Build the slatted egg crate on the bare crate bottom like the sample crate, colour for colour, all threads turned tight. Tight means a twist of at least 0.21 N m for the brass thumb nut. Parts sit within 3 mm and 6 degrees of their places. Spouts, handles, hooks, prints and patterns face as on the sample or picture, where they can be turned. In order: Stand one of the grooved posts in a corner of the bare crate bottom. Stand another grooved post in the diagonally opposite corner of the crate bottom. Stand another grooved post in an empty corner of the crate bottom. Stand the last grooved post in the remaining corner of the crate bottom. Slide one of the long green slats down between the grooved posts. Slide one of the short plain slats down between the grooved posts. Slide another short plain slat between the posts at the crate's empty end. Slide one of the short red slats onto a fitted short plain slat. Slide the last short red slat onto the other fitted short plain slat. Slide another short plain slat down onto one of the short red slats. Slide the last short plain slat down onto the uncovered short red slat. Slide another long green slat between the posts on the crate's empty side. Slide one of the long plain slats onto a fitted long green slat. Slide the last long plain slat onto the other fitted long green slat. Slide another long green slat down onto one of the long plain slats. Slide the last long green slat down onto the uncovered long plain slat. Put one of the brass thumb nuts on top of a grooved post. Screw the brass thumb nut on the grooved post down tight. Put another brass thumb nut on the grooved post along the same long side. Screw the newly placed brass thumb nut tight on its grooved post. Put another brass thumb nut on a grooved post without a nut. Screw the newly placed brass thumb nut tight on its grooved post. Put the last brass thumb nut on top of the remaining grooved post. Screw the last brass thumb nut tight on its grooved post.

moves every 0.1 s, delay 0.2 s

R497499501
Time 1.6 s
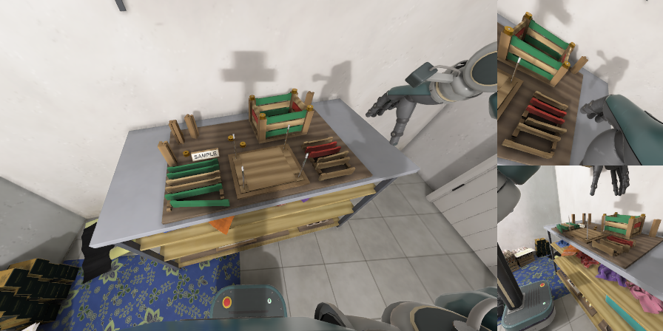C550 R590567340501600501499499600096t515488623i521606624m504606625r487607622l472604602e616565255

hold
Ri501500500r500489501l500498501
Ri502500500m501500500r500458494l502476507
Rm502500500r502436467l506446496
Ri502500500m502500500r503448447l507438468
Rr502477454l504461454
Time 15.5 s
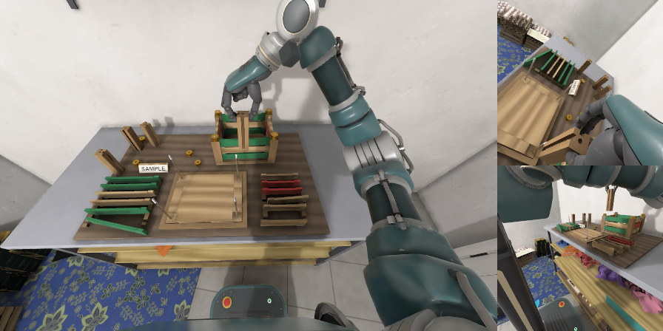C550 R493561342501600500400501500025t515526624i523566625m506566625r490542556l478541551e568565311

R499511499
hold
hold
hold
hold
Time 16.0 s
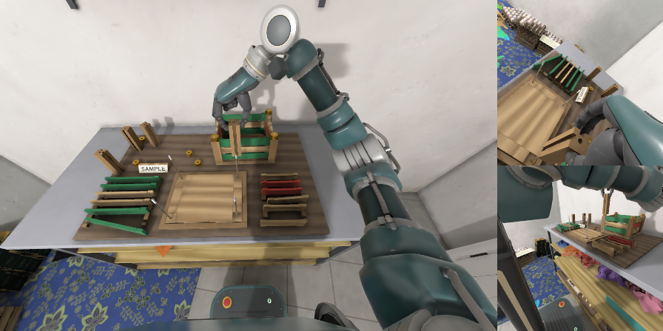C550 R491566341501600499400501495025t515526624i523566625m506566625r490542556l478541551e566568311

hold
R499500499
hold
R498500499
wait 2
R499500499501501500500
R498502500501502500500
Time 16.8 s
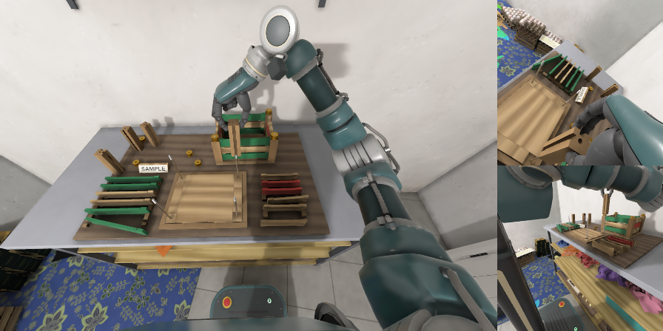C550 R490566342501600499400501496025t515526624i523566625m506566625r490542556l478541551e566568311

R498503500501502500500
R498502500500502500500
R499502500
R499503499
R499505499
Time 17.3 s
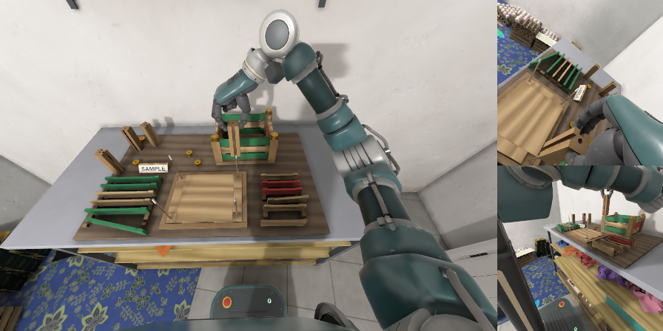C550 R490567342501600500400501499025t515526624i523566625m506566625r490542556l478541551e567569310

R499506499
R499504499
hold
hold
R499507499
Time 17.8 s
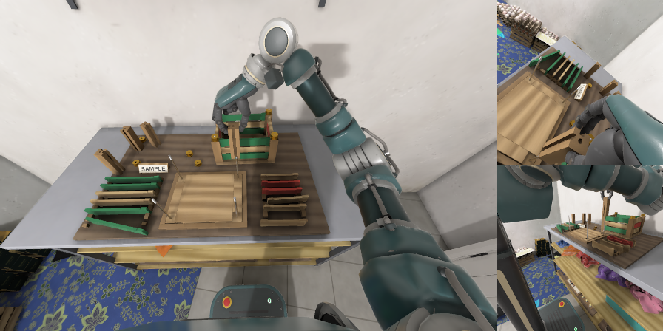C550 R490569342501600500400501499025t515526624i523566625m506566625r490542556l478541551e567570310

R499515499501500499500
R499523499
R499528498
R499532499t502514497i500493498r500501499l500501500
R499533499
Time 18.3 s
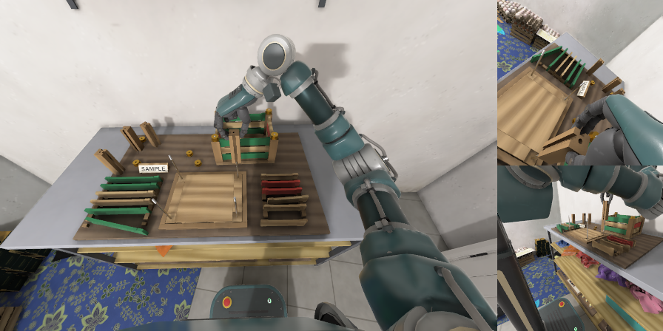C550 R490579342501600501400501499025t515526624i523566625m506566625r490542556l478541551e569576308

R500533499
R500532499501500499500
R500529500502500498500
R499525499
R499519499
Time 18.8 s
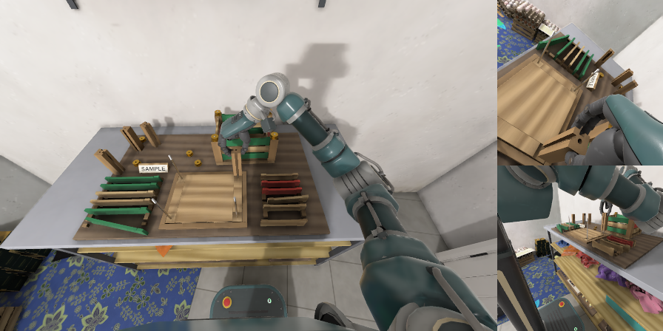C550 R490596342503600502400503498025t516525624i525566625m507566625r490543556l478542551e571585303

R499513500
R499506500
hold
hold
Rt500507499i499497500m499496499
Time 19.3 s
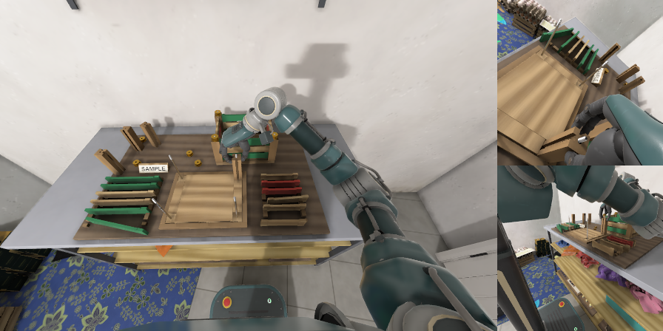C550 R490602343503600503400503498025t516525624i525565625m507566625r490543556l478542551e572587301

Rt499500500i500500501m500499500
Rt500499500i500501500m500501500
Rt500499500i500502499m500502500
Rt500498500i500502499m500503500
Rt500498500i500503500m500503500
Rt500493500i500508500m500508500r500498504l500498503
Rt499495500l500499503
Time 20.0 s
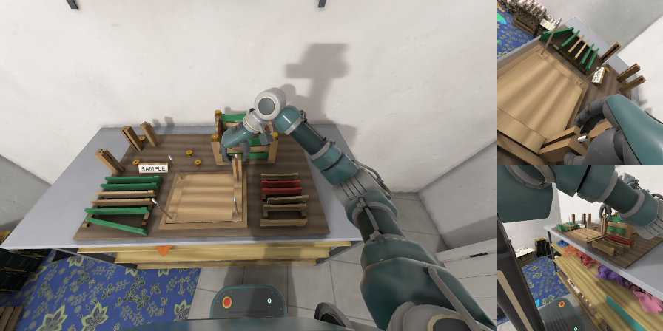C550 R490602343503600503400503498031t516523625i524568625m506568625r490543556l478542551e572588301

Rr500498507l501497504
Ri499502500r500499505l501499505
Rr500500504l500500503
Rr500500502l500500503
Rr500500502
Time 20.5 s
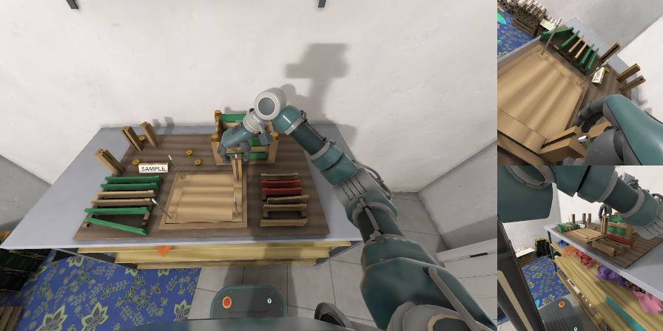C550 R490602342503600503400503498043t515517625i524576625m506576625r490540563l478539556e572588301

Rr500500502
R499496499r500500502l501500501
R499490499l501500501
R499480499
R498470499500501500500l500500501
R488466502
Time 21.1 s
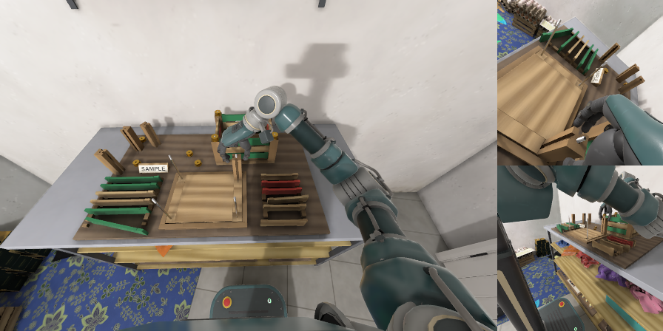C550 R490599342503600502400503498044t515517624i524576625m506576625r490540566l479539559e571585302

R472469507500502501500
R459477511499503501500
R453487514499503500500
R451496514500503500500
R451504514500503501500
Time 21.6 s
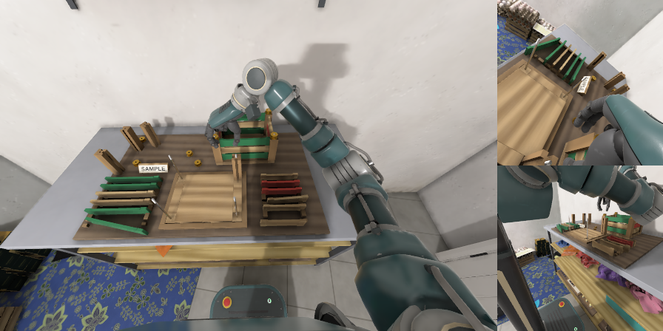C550 R478585346502600501400502502044t515517625i524576625m506576625r490540566l479539560e557576311

R455512513500503501500
R462519511500503501500
R474521508
R486520504501501501500
R495515501
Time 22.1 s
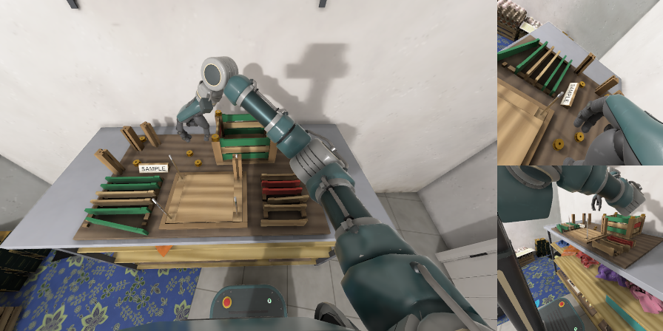C550 R455590353502600500400502507044t515517625i524576625m506576625r490540566l479539560e540574312

R498507499500501501500
hold
hold
hold
B500503500
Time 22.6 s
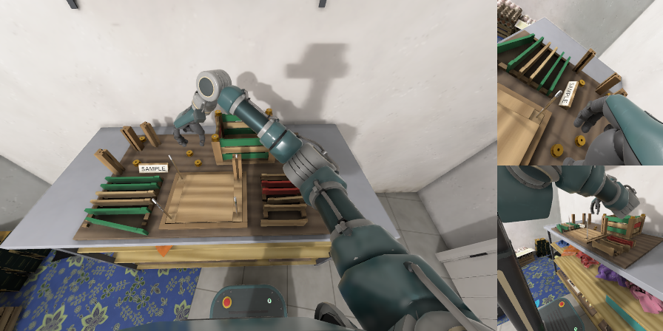C550 R453595354501600500400501508044t515517625i524576625m506576625r490540566l479539560e539576312

B500509500
B500519500
B500530500
B500539500
B499547501
R500500499 B499553501
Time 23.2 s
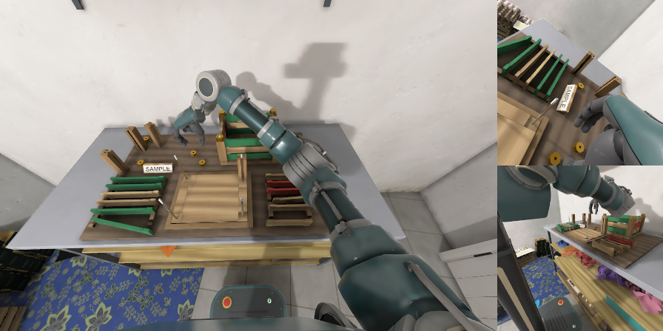C550 R452595354500600500400500508044t515517625i524576625m506576625r490540566l479539560e535576312

B500558500
B500562500
B500564500
B500564500
B500563500
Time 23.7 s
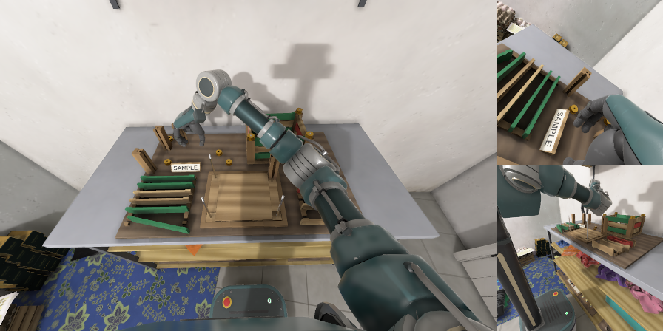C551 R452595354500600500400500508044t515517625i524576625m506576625r490540566l479539560e535576312

B499560501
B499558502
B500552502
B501545498
B500535499
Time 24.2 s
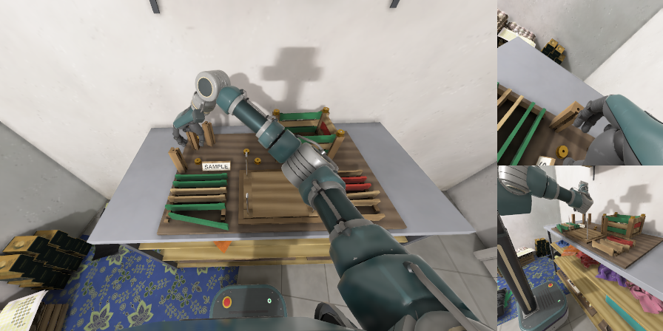C550 R449595355500600500400500508044t515517625i524576625m506576625r490540566l479539560e527576313

B499525500
B499515500
R501502501500500500500
hold
hold
